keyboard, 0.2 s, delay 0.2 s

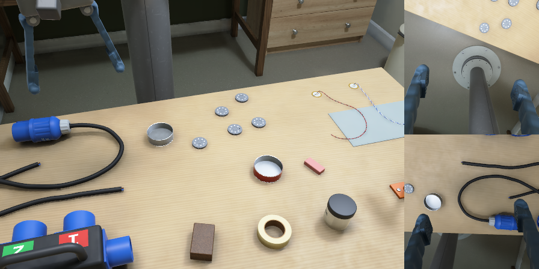R -209 344 508, 0 100 0, -90 0 -43, 124. L 102 303 831, 0 100 0, -90 0 -43, 124. Camera 589, 0 69 72, 100 0 0

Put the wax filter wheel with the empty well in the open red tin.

R> d15 f8 w7 k1 q2 l1 x36
